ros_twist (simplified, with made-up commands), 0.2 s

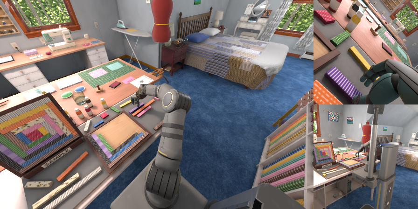R 545 -258 52, 0 0 -100, 100 0 0, 28, tips 12 19 105, 20 60 106, 6 60 105. Base. Camera -4 98 670, 49 -52 -70, -73 -69 0

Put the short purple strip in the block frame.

twist: {linear: {x: 0.003, y: 0.004, z: 0.000}, angular: {x: 0.00, y: 0.00, z: 0.00}}
gripper: {position: 0.028}
thumb: {thumb_x: 0.000, thumb_y: 0.000, thumb_z: 0.000}
index: {index_x: 0.000, index_y: 0.000, index_z: 0.000}
middle: {middle_x: 0.000, middle_y: 0.000, middle_z: 0.000}
cmd_vel: {linear: {x: 0.000, y: 0.000}, angular: {z: 0.00}}
